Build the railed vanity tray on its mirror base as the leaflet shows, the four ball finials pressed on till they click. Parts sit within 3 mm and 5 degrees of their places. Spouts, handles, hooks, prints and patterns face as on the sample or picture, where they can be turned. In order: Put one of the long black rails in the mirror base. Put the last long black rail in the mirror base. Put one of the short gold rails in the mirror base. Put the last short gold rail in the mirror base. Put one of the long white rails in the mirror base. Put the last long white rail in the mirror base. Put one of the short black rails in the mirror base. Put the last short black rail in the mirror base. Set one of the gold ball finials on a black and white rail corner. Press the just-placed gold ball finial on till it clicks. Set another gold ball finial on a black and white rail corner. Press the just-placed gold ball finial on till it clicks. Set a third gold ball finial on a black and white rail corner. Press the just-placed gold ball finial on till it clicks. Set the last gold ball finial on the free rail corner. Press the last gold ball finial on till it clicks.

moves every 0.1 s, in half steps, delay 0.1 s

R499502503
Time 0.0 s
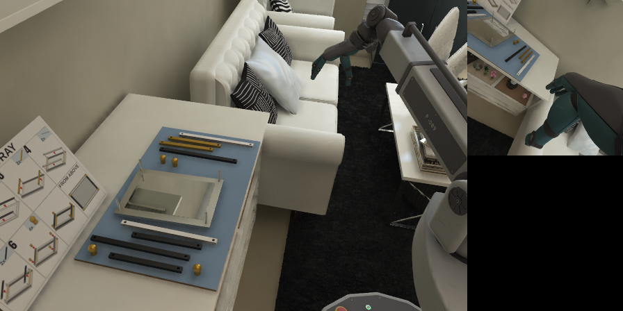C539 R581647533501600500404501528093t515490622i521603619m504605623r487605619l472602598e611607514

hold
Ri501500500r500493502l500498501
Ri502500500m501500500r500464501l501481507
Rm502500500r501441485l504457503
Ri502500500m502500500r503437465l509439482
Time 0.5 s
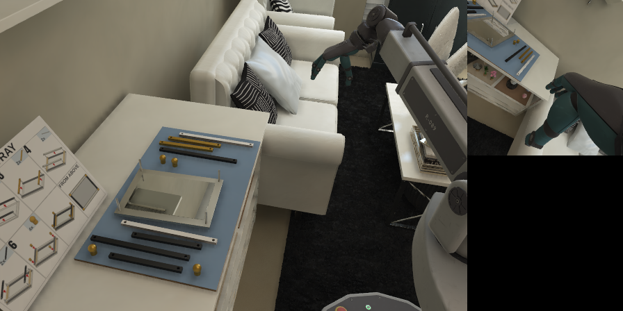C539 R581647533501600500404501528093t515490622i522603619m504605623r487596622l472597601e611608514

Rr505459461l509450468
Rr503483470l507472469
Rr501497490
Rr500499497l502498494
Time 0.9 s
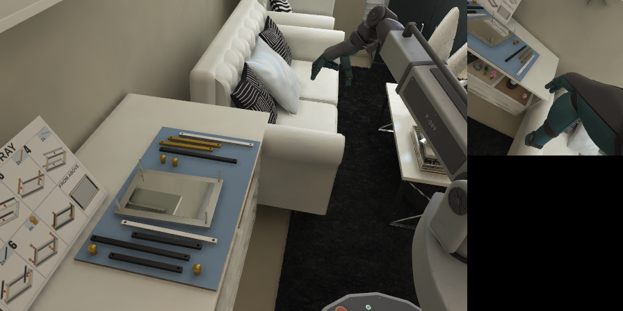C539 R581647533501600500404501528093t515490622i524603619m506605623r491532582l481534575e611608514

Rr500499497l501499498 B505500500
Rr500499496 B518501500
Rl500500499 B531502500
B537503500
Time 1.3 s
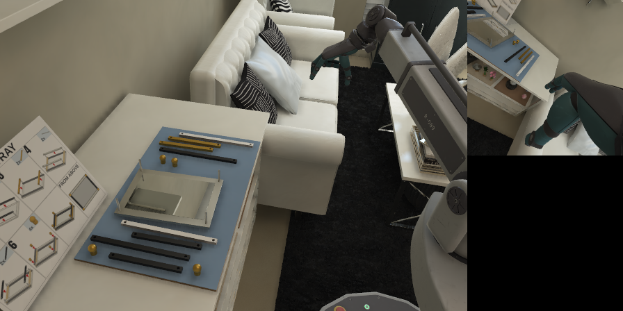C539 R577647533500600500404500528093t515490622i524603619m506605623r491531579l482532571e604608515

B531502500
B517501499
hold
hold
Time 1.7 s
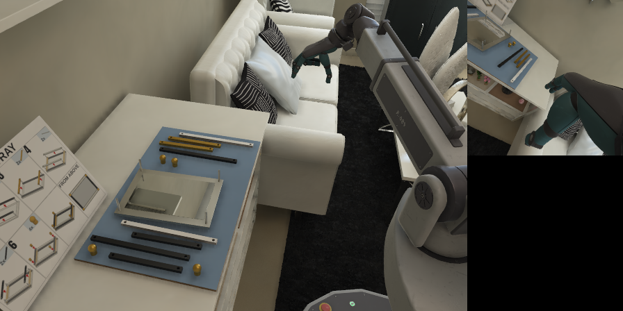C539 R566647536501600500404501528093t515490622i524603619m506605623r491531579l482532570e597607517

hold
hold
hold
hold
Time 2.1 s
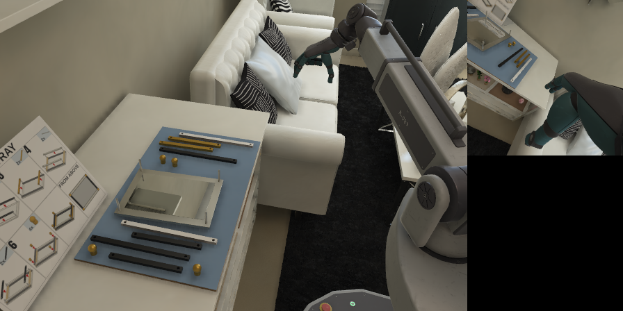C539 R567647536501600500404501528093t515490622i524603619m506605623r491531579l482532570e597608517

hold
R474516497t500503500i500498501m500497500
R446528488500504500500t500507500i500495502m500493500
R423536481500516500500t500510500i500492503m500490500
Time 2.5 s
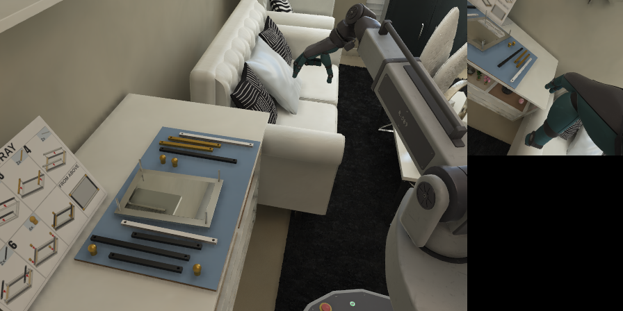C539 R565648535501600500404501528093t515491622i524603619m506605623r491531579l482532570e596608517

R412538477500528500500t500511500i500490503m500489500
R401542473500540500500t500511500i500489502m500489500
R397544473500548500500t500511500i500489502m500489500
R394546472501552497500t500510500i500489501m500489500
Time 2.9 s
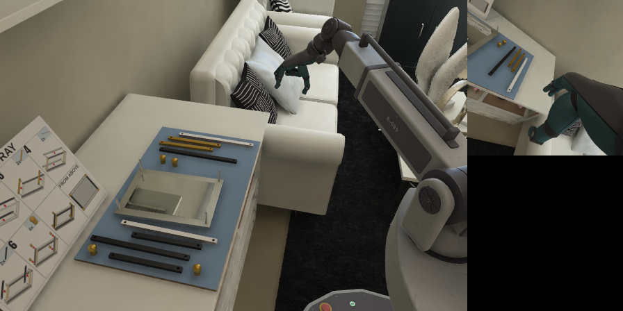C539 R544657529501600500413501550071t515504622i524590623m506591623r491531579l482532570e574617503

R395544474502554499500t500508500i500489500m500489500
R400544474502556499500t500506500i500491500m500488500
R402542475500556500500t500505500i500492500m500488500
R400542474500558500500t500506500i500492500m500489500
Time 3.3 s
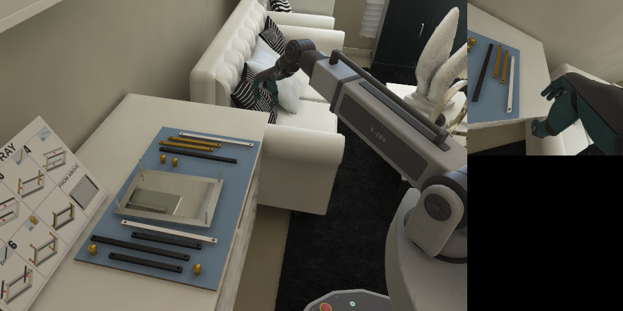C539 R523666523502600499439502579048t515514622i524578623m506577623r491531579l482532570e551624491

R402542475502556499500t500507500i500493500m500495500
R400544474501556497500t500508500i500493500m500496500
R397544473499556498500t500507500
R394546472499554498500t500504500
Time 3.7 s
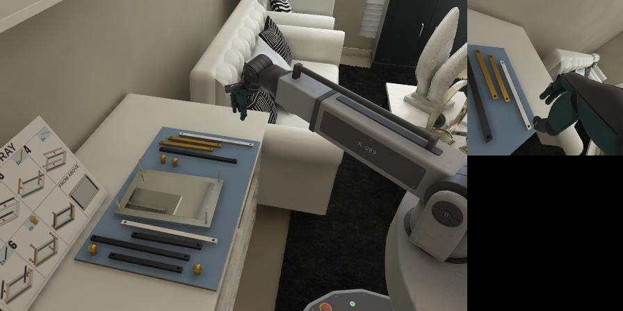C539 R502674517503600499476502597032t515522622i524569623m506568623r491531579l482532570e524630483

R393546470500552500500t500505500
R399544472500544500500t500505498i499497499m500497499r500500499l501500500
R409540476499534498500t500503500i500500499m501500500
R423534481499524498500
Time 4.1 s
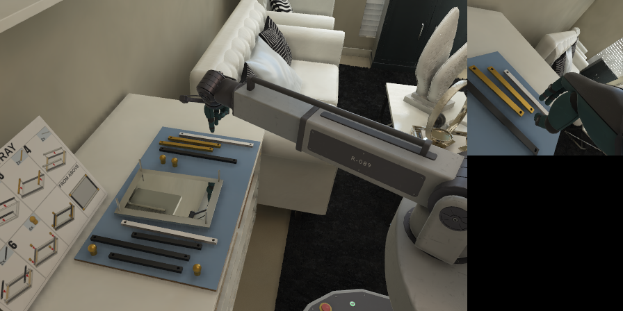C539 R481683511503600498511502599023t515528622i523566623m506566623r491532579l482532570e497638478

R442526485500512500500i500501500m500501500l500500501
R468516493
hold
R497504504498500501500
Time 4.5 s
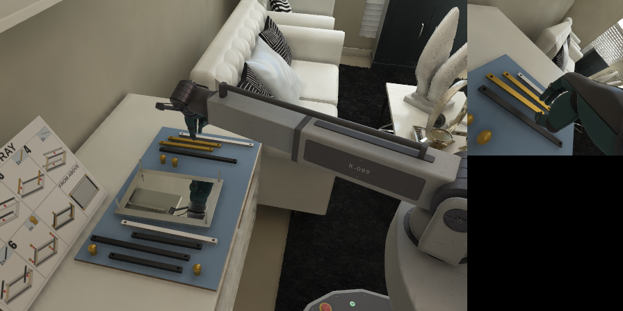C539 R471687508503600498519501598024t515528622i523567623m506567623r491532578l482532570e488640477

R499504503
R498508501
R501524497
R503542496500498500500
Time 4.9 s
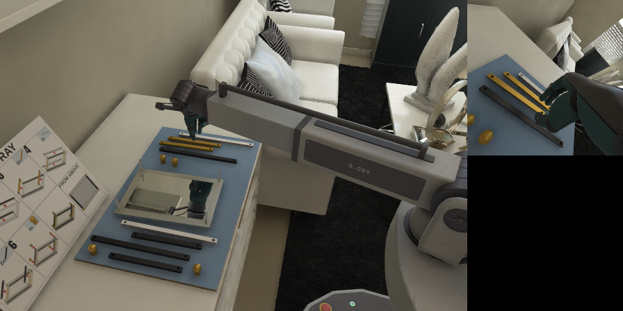C539 R471687508502600498519502598024t515528622i523567623m506567623r491532578l482532571e489641477

R504550498500496500500
R502546499
R498530501
hold
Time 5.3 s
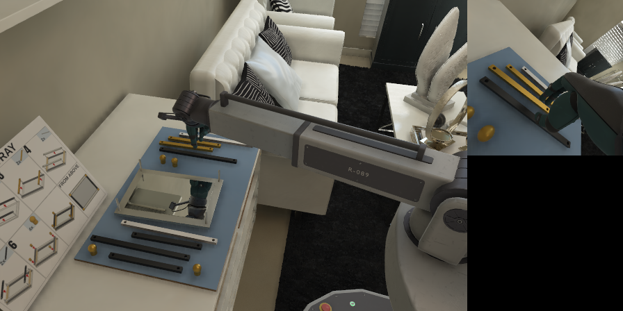C539 R472696507502600498517502598024t515528622i523567623m506567623r491532578l482532571e490648476

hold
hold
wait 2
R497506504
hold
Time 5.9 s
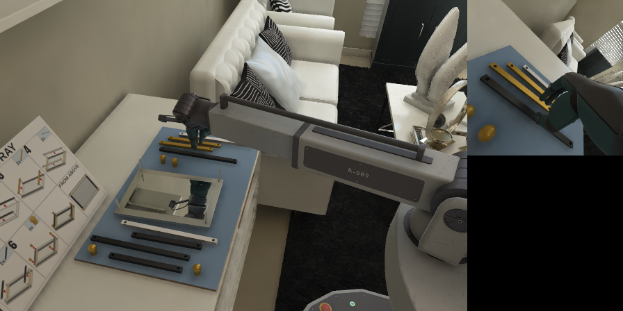C539 R472697507502600498517502598024t515528622i523567623m506567623r491532578l482532571e490649476

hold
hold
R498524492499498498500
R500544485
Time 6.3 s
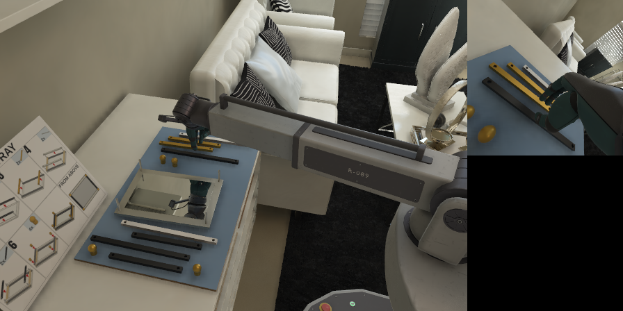C539 R472697507502600498517502598024t515528622i523567623m506567623r491532578l482532571e490649476

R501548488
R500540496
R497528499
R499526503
